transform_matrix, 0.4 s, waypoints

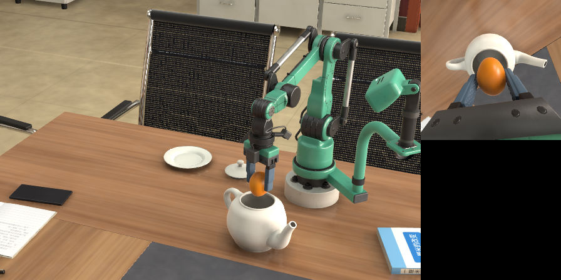R 235 143 167, 0 0 -100, -32 95 0, 45. Camera 896 1375 951, -36 -82 -44, -92 40 1
matrix: -0.946 -0.323 0.004 0.235 -0.323 0.946 0.001 0.143 -0.004 0.000 -1.000 0.167; gripper: 0.045

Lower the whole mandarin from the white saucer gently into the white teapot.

matrix: -0.947 -0.322 0.004 0.238 -0.322 0.947 0.002 0.141 -0.004 0.001 -1.000 0.113; gripper: 0.044
